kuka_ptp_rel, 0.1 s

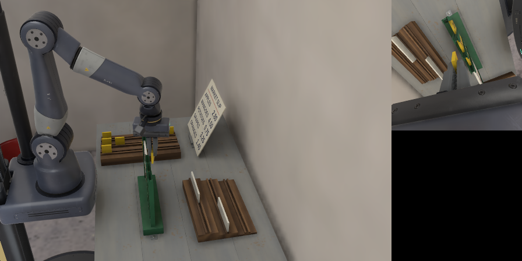R joints 11 10 106 1 64 -90, 375 -61 294, 0 1 -100, -98 20 0, 5. Torso joints 533. Base. Camera 295 -1202 1135, 16 82 -55, 98 -18 2

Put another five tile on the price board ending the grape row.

PTP_REL {A1 2.58, A2 0.12, A3 -0.06, A4 -0.15, A5 0.07, A6 -5.50}
GRIP(0.0)
